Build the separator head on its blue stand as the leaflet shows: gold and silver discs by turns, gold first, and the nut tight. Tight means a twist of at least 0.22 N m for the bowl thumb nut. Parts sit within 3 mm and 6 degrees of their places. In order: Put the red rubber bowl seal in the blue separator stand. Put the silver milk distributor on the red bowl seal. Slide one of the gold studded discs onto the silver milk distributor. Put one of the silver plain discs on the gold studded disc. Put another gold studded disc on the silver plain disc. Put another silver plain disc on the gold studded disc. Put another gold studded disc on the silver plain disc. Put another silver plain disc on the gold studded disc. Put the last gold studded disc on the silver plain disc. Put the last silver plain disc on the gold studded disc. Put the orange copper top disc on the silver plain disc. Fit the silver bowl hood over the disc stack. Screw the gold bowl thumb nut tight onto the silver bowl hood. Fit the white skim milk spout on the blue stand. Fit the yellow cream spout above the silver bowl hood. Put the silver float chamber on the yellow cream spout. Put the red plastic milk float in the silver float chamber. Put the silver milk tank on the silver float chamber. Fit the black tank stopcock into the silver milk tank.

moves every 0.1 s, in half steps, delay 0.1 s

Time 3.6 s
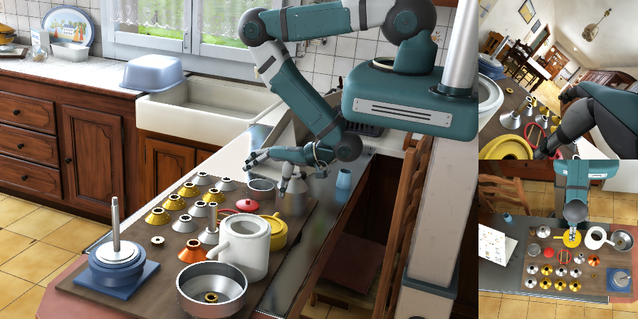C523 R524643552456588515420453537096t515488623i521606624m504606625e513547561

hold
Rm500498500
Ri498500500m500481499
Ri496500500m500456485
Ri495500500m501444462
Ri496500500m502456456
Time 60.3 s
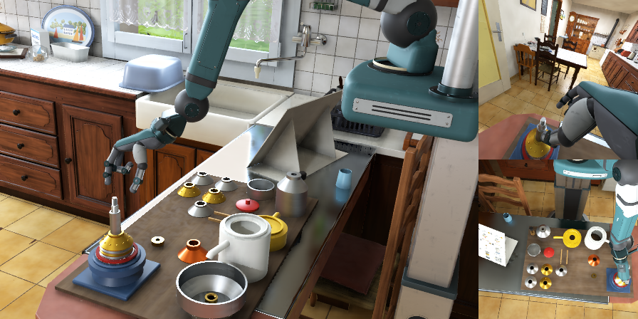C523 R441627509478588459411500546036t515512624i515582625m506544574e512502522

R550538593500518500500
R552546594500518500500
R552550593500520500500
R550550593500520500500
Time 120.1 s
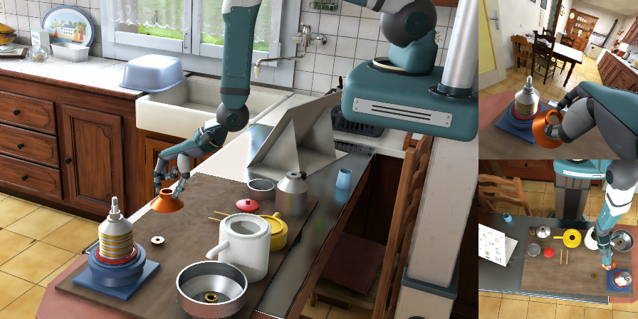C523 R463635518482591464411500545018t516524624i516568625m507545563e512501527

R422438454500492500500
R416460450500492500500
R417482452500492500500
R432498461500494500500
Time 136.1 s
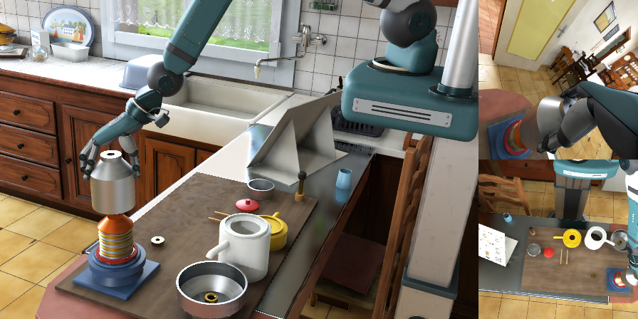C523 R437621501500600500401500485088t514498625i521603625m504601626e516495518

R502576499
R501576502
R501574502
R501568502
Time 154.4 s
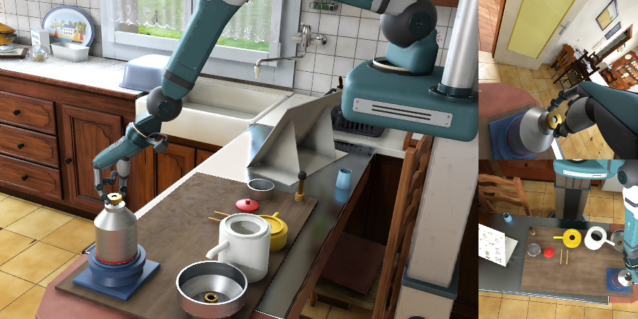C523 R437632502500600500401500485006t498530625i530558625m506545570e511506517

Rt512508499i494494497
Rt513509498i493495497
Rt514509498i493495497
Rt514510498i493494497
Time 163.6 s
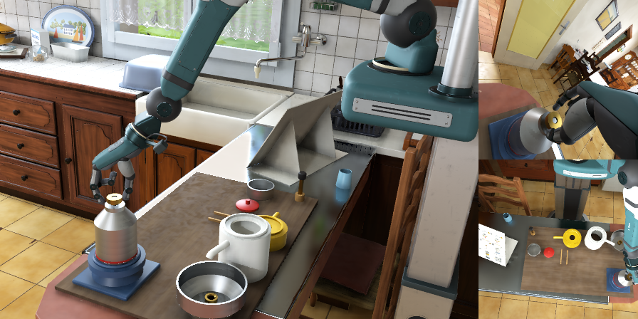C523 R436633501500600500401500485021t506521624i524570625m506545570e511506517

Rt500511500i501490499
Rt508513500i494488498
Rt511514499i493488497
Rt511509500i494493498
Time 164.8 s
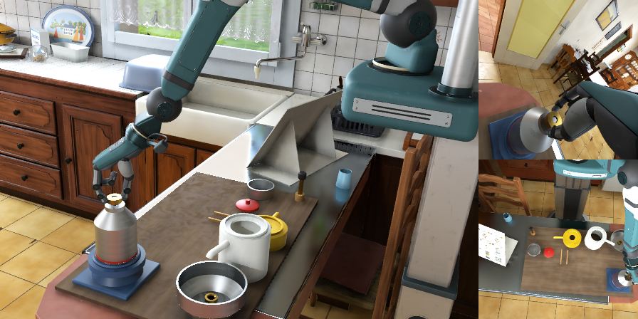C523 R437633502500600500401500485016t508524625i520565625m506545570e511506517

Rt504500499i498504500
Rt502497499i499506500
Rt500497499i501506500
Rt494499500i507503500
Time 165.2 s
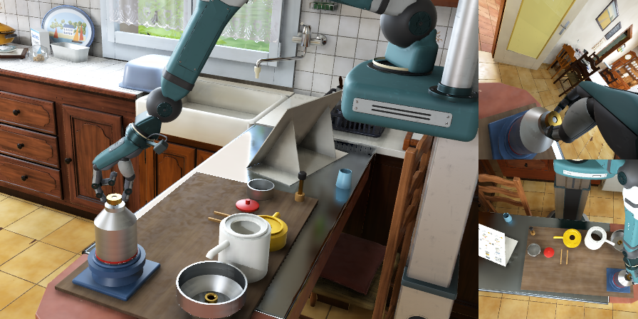C523 R437633501500600500401500485021t513521624i515569625m506545570e511506517

Rt487504500i514498500
Rt483508500i516493500
Rt487510500i512491500
Rt496511500i504490499
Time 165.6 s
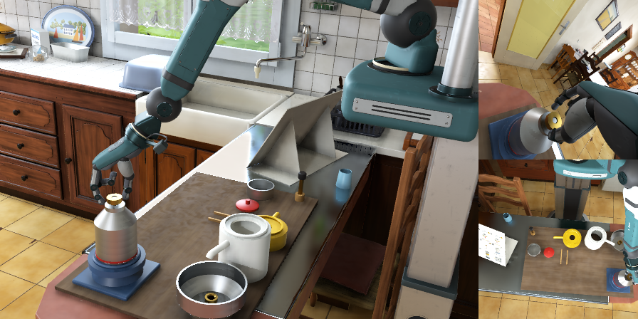C523 R436633501500600500401500485019t502522625i528569625m506545570e511506517

Rt505512500i496489498
Rt510514499i493488497
Rt511510500i494492498
Rt511508500i495493498
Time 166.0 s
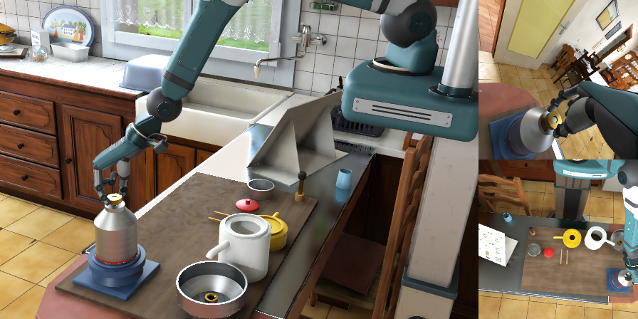C523 R437633502500600500401500485007t497530625i531559625m506545570e511506517

Rt512508499i494494497
Rt512509498i493494497
Rt513509498i492494497
Rt514510497i493494497
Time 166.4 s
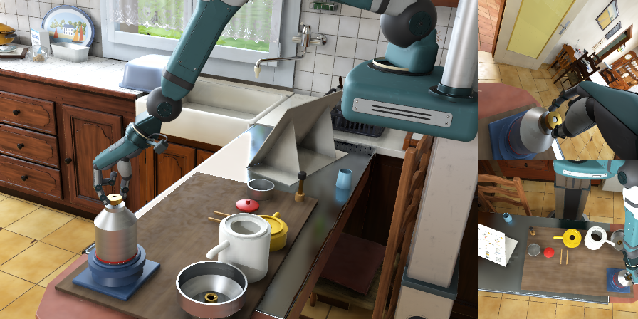C523 R437633501500600500401500485012t502526625i526561625m506545570e511506517

Rt514512497i493493497
Rt513513497i494492497
Ri495491497
Rt504501499i496503500
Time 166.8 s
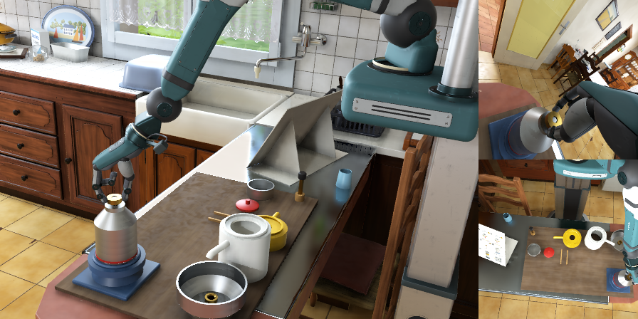C523 R436633502500600500401500485017t510523625i519565625m506545570e511506517

Rt502498499i499505500
Rt501497499i500506500
Rt497499500i505504500
Rt489502500i511500500
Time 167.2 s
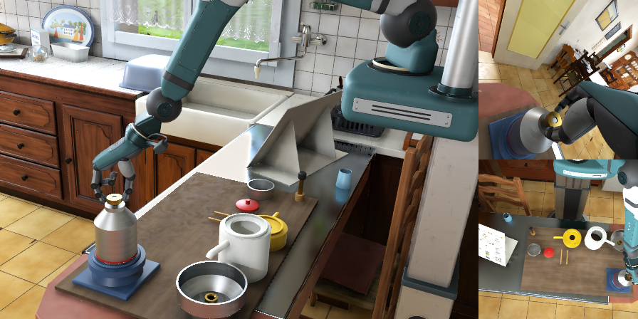C523 R436633501500600500401500485022t514520624i515569625m506545570e511506517

Rt484507500i516494500
Rt484510500i514492500
Rt492510500i507491500
Rt502512500i499490499
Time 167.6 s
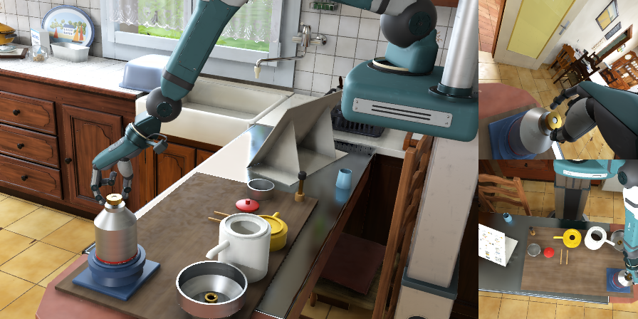C523 R436633501500600500401500485016t499524625i531567625m506545570e511506517

Rt509513500i494488498
Rt512510500i494490498
Ri495493498
Rt511508499i494493497
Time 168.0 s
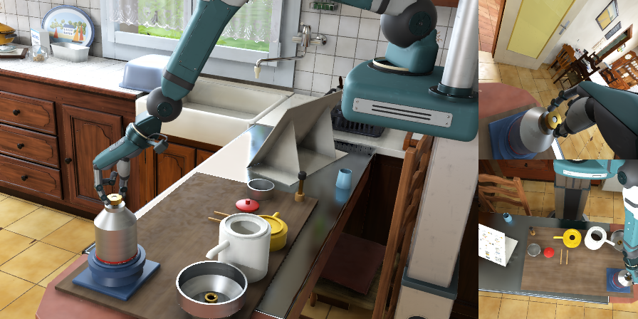C523 R437633502500600500401500485007t498530625i530559625m506545570e511506517

Rt512508499i494494497
Rt513508498i493494497
Rt514509498i492494497
Rt514510498i492493497
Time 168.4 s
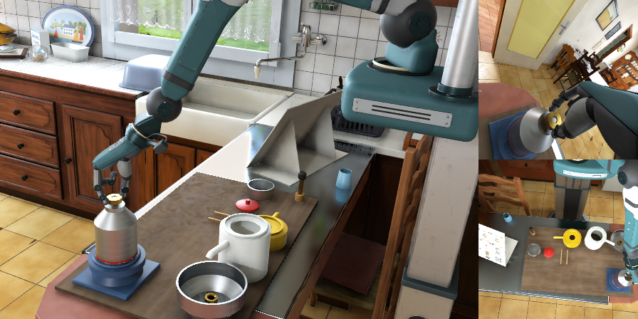C523 R437633502500600500401500485011t501527625i527561625m506545570e511506517

Rt514512497i493492497
R500500500t513513497i495491497
Rt507502500i496502500
Rt504500500i498504500
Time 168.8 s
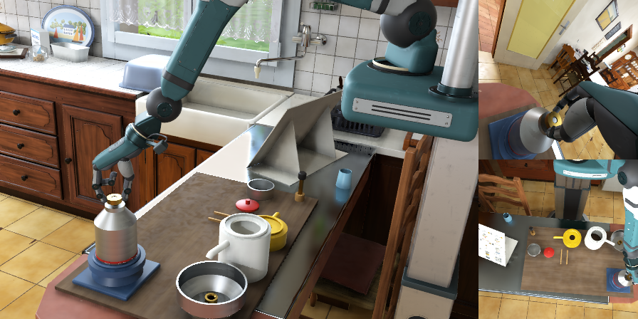C523 R436633501500600500401500485017t510522625i517565625m506545570e511506517

Rt502498499i499506500
Rt499498499i502504500
Rt492500499i508501500
Rt485505500i514496500
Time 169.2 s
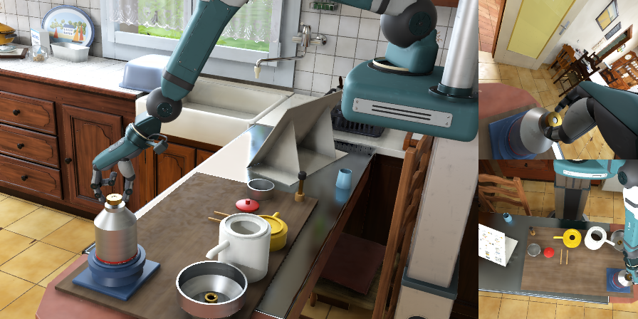C523 R436633501500600500401500485022t514520624i515571625m506545570e511506517

Rt483509500i516492500
Rt489510500i511491500
Rt498511500i503490499
Rt506512500i495489498
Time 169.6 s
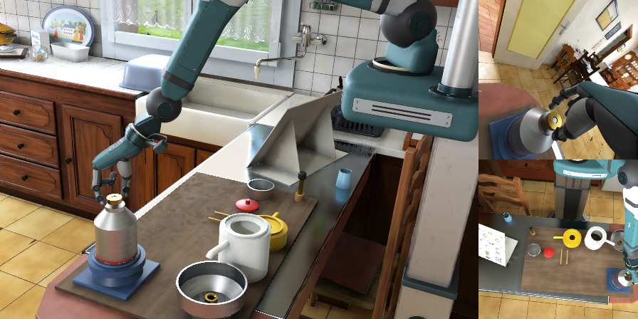C523 R436633501500600500401500485013t496526625i532564626m506545570e511506517

Rt510513499i492488496
Rt511509500i494493498
Rt511508500
Rt512508499i494494497
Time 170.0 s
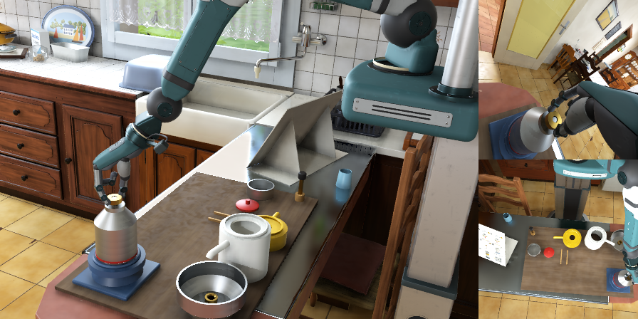C523 R437633501500600500401500485006t497530624i530558625m506545570e511506517

Rt513508499i494495497
Rt514509498i493495497
Rt514510498i493494497
Rt514511497i493493497
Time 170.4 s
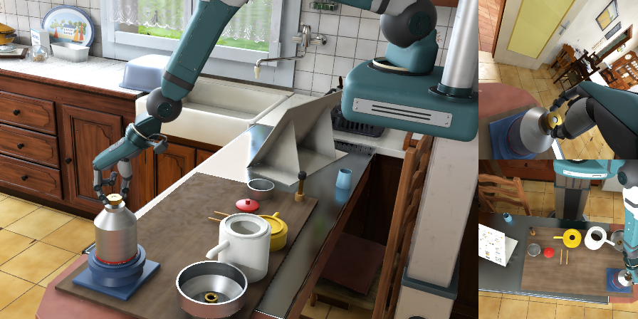C523 R437633501500600500401500485013t503525625i524563625m506545570e511506517

Rt513512497i494492497
Rt511513497i496491497
Rt505500499i497503500
Rt503497499i498506500
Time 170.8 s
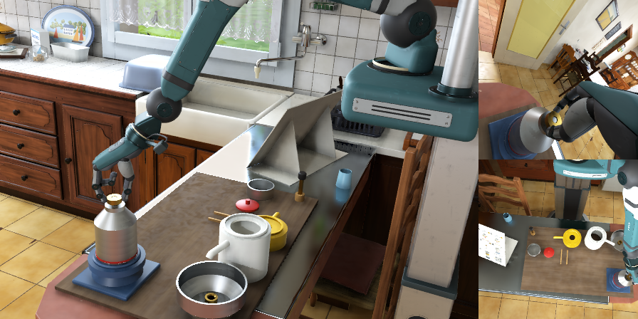C523 R436633502500600500401500485017t512523625i517565625m506545570e511506517

Rt501497499i500506500
Rt495499500i505503500
Rt487503500i512498500
Rt483507500i516493500
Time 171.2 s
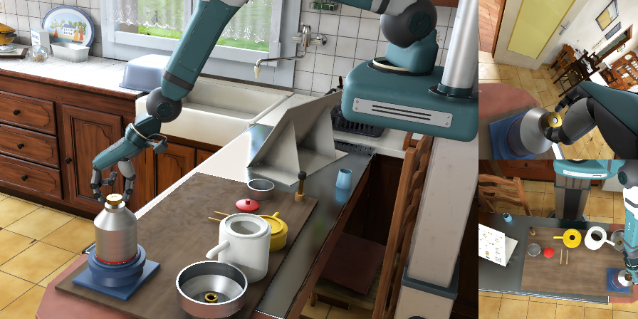C523 R436633501500600500401500485023t513520624i516571625m506545570e511506517

Rt485509500i514492500
Rt494510500i506491500
Rt504512500i498489499
Rt510514499i493487497
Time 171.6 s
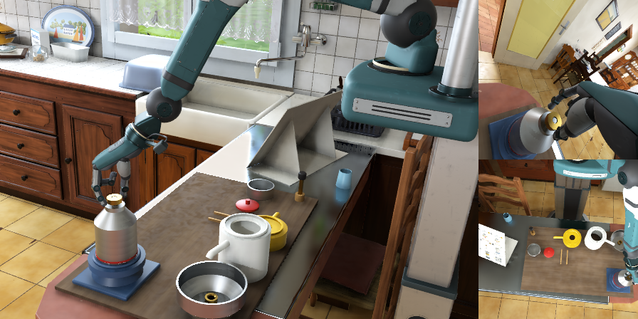C523 R436633501500600500401500485012t495527624i533563625m506545570e511506517

Rt512510500i493491497
hold
Rt512508500i494494498
Rt513508499i494494497
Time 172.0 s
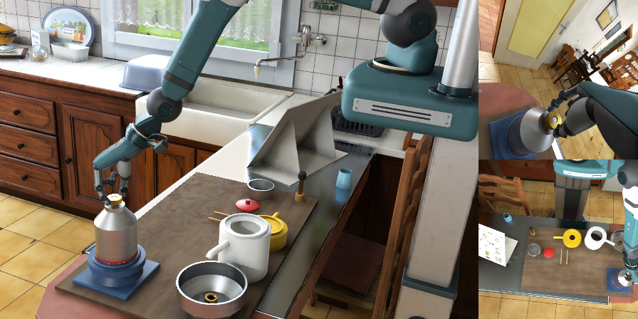C523 R437633502500600500401500485007t498529625i529559625m506545570e511506517

Rt514509498i493494497
Rt514510498i493494497
Rt514511497i493493497
Rt513512497i493492497
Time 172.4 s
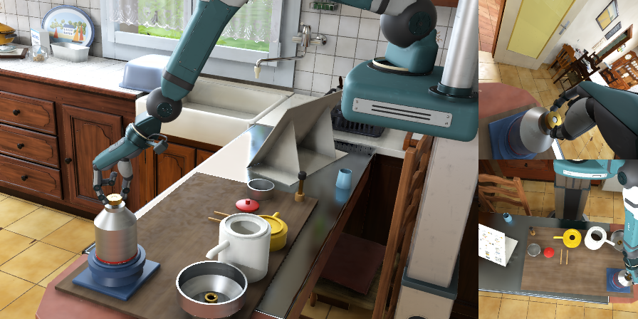C523 R437633502500600500401500485014t504525625i524563625m506545570e511506517

Rt512513497
Rt506501500i496502500
Rt503498499i498505500
Rt502497499i499506500
